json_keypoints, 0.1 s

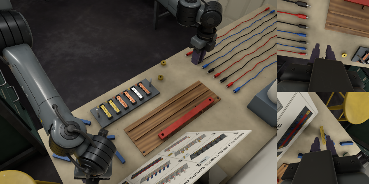R 529 -226 54, -13 -22 -97, -42 -87 26, 22. L 309 340 105, 0 0 -100, 15 -99 0, 22. Base. Camera 747 -177 710, -53 28 -80, 47 88 0
{"right": {"points": [544.3, -199.5, 169.7, 537.4, -207.8, 48.4, 519.6, -244.2, 59.1]}, "left": {"points": [308.9, 339.8, 224.8, 312.3, 319.2, 104.8, 306.1, 360.6, 104.8]}, "base": [0.0, 0.0, 0.000]}

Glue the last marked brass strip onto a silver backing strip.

{"right": {"points": [542.5, -202.5, 155.4, 535.8, -210.8, 34.1, 518.3, -247.3, 44.8]}, "left": {"points": [309.0, 339.8, 224.8, 312.4, 319.1, 104.8, 306.2, 360.6, 104.8]}, "base": [-0.2, 0.2, 0.000]}
